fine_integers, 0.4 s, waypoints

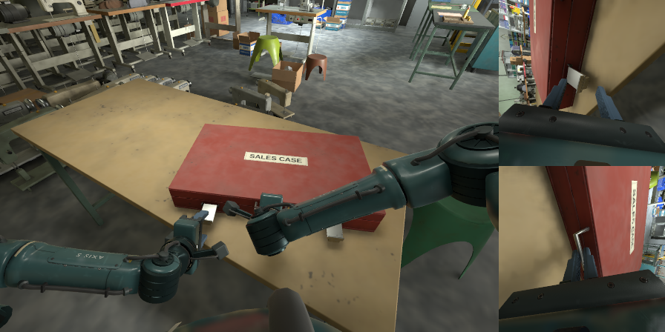R 472 7 68, 71 -1 -70, 70 -1 71, 8. L 421 176 48, 84 -2 -55, -55 1 -84, 55. Base. Head 8 42. Camera 112 11 551, 74 10 -67, 14 -99 0
47190,712,6782,17654,17400,7288,772,42092,17554,4815,-16020,16464,-8919,5502,0,0,0,1394,7318

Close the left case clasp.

47082,794,6785,17665,17429,7286,572,42226,17568,4612,-15988,16404,-8964,5502,3,17,4,1394,7321
